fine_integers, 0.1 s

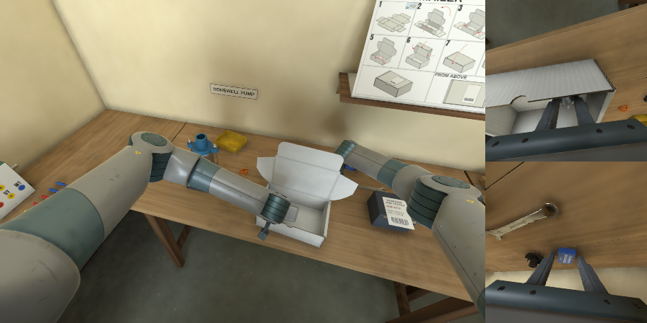R 891 -379 21, 55 -41 -73, 60 80 0, 57. L 604 -58 22, 54 -13 -83, 24 97 0, 32. Base. Camera 138 11 728, 70 10 -71, 15 -99 0
89108,-37856,2070,7553,22874,-3025,5728,60426,-5751,2200,3045,25365,-878,3236,0,0,0

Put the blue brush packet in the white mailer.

89111,-37850,2085,7551,22875,-3020,5428,60405,-5743,2287,3044,25363,-882,2216,-3,5,0
